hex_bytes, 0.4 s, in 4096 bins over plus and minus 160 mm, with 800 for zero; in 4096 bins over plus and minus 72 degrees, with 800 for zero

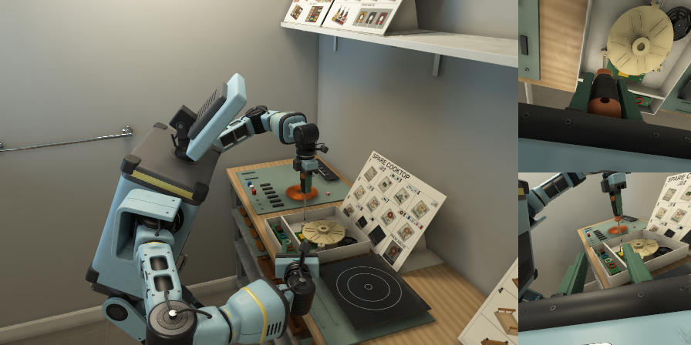R 76 650 917, 4 1 100, 100 -1 -4, 50. L 147 659 1294, 0 100 0, 31 0 -95, 33. Base. Camera 855, -2 42 91, 100 4 0

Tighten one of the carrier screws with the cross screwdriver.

8008008008008008008B07F07EB80380380327CFF9800800800
